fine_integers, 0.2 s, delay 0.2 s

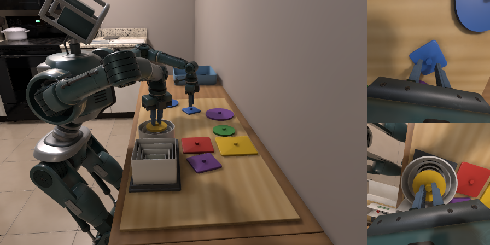R 332 -6 154, -10 11 -99, 76 65 0, 16. L 429 464 59, 0 0 -100, 10 100 0, 32. Base. Camera 570 -1016 625, -11 90 -42, 99 12 0
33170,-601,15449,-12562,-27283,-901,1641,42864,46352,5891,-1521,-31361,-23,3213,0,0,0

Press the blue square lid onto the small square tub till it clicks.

33141,-604,11390,-12571,-27283,-917,812,42911,46405,3689,-1510,-31393,-16,813,-11,-2,0
